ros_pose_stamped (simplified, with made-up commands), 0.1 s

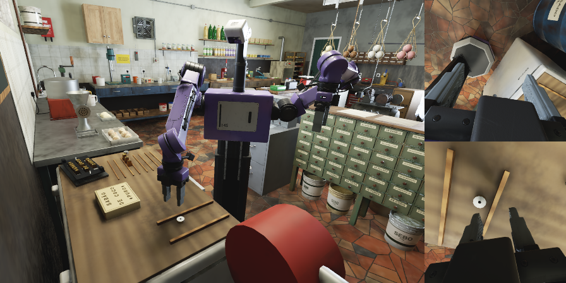R 576 -216 95, -1 -1 -100, -34 -94 1, 44. L 400 290 338, 1 0 -100, 87 -50 1, 94. Base. Camera 1220 -46 562, -93 -6 -36, -8 100 3
right_pose: {position: {x: 0.5762, y: -0.2163, z: 0.0952}, orientation: {x: 0.985, y: -0.172, z: -0.003, w: 0.004}}
right_gripper: {position: 0.0436}
left_pose: {position: {x: 0.4002, y: 0.2905, z: 0.3376}, orientation: {x: 0.866, y: 0.501, z: 0.002, w: 0.003}}
left_gripper: {position: 0.0940}
base: {forward: 0.0000, left: 0.0000, turn_left: 0.000}

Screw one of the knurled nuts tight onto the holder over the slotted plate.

right_pose: {position: {x: 0.5912, y: -0.1902, z: 0.0700}, orientation: {x: 0.993, y: -0.120, z: -0.002, w: 0.000}}
left_pose: {position: {x: 0.4000, y: 0.2898, z: 0.3378}, orientation: {x: 0.866, y: 0.501, z: 0.002, w: 0.003}}
